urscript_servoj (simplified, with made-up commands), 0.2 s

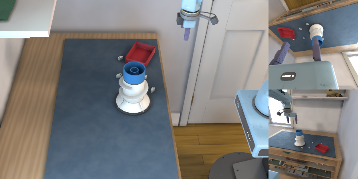R joints 21 8 14 100 -27 86 -32, 466 -64 373, 0 0 -100, 0 100 0, 72. Torso joints 529. Base. Camera 732 1052 1158, -5 -72 -69, -100 4 4
servoj([0.3680, 0.1356, 0.2391, 1.7513, -0.4676, 1.4948, -0.5547])
rq_move(0)
set_torso([0.529])
set_base([0.000, 0.000, 0.0000])

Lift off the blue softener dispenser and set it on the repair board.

servoj([0.3605, 0.1629, 0.2404, 1.7387, -0.4681, 1.4776, -0.5378])
rq_move(110)
